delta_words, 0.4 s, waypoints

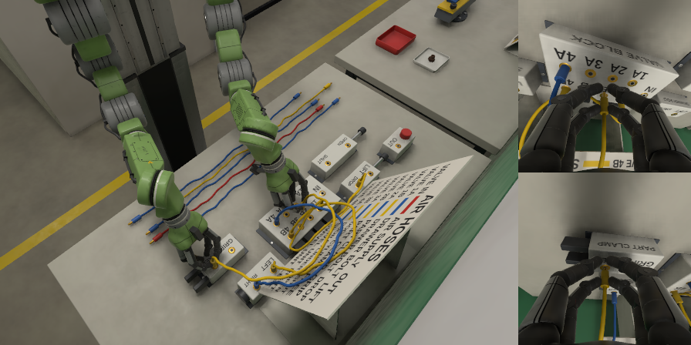R -144 864 323, 33 90 -28, 61 2 79, 4, tips 19 -10 146, 18 10 147, -18 12 147, -18 -12 147. L 88 844 472, 39 90 -20, 49 -2 87, 5, tips 18 10 146, 18 -10 147, -18 -12 147, -18 11 147. Base. Camera 939, -1 83 56, 100 1 0

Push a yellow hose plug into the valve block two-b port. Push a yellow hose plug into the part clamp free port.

R down 1 tipaway 0 open 1i500500500m500465478r500535479 L right 18 down 10 near 11 tipaway 0i500500500m500536477r500465477 B500500500
